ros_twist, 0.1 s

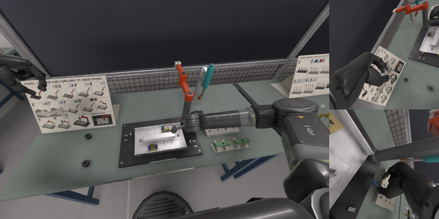R 441 -266 49, -3 -51 -86, 100 -6 0, 14, tips 15 26 124, 16 67 125, 6 44 75, -10 40 66, -22 39 60. L 452 359 371, 0 0 -100, -82 57 0, 12, tips 15 -33 125, 24 -60 126, 6 -61 125, -10 -40 66, -22 -39 60. Base. Head -9 47. Camera 72 -11 616, 67 -11 -73, -15 -99 0

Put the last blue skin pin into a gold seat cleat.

right_twist: {linear: {x: -0.006, y: 0.001, z: 0.006}, angular: {x: 0.00, y: 0.00, z: 0.00}}
right_gripper: {position: 0.014}
right_thumb: {thumb_x: 0.000, thumb_y: 0.000, thumb_z: 0.000}
right_index: {index_x: 0.000, index_y: 0.000, index_z: 0.000}
right_middle: {middle_x: 0.000, middle_y: 0.000, middle_z: 0.000}
right_ring: {ring_x: 0.000, ring_y: 0.000, ring_z: 0.000}
right_little: {little_x: 0.000, little_y: 0.000, little_z: 0.000}
left_twist: {linear: {x: 0.000, y: 0.000, z: 0.000}, angular: {x: 0.00, y: 0.00, z: 0.00}}
left_gripper: {position: 0.012}
left_thumb: {thumb_x: 0.000, thumb_y: 0.000, thumb_z: 0.000}
left_index: {index_x: 0.000, index_y: 0.000, index_z: 0.000}
left_middle: {middle_x: 0.000, middle_y: 0.000, middle_z: 0.000}
left_ring: {ring_x: 0.000, ring_y: 0.000, ring_z: 0.000}
left_little: {little_x: 0.000, little_y: 0.000, little_z: 0.000}
cmd_vel: {linear: {x: 0.000, y: 0.000}, angular: {z: 0.00}}
head: {pan: 0.00, tilt: 0.00}
